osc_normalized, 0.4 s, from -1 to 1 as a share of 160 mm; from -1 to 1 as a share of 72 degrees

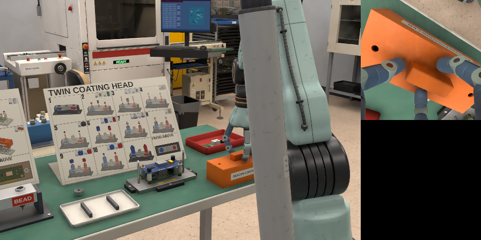R 301 -266 937, -1 0 -100, 24 97 0, 45, tips 0 -30 147, 27 15 147, -27 15 147. Base. Camera -362 715 1394, 66 -70 -29, -73 -69 0

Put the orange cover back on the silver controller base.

[-0.001, 0.000, -0.002, 0.000, 0.000, 0.000, 0.55, 0.000, 0.047, 0.002, -0.038, -0.022, 0.002, 0.034, -0.018, 0.001, 0.000, 0.000, 0.000]
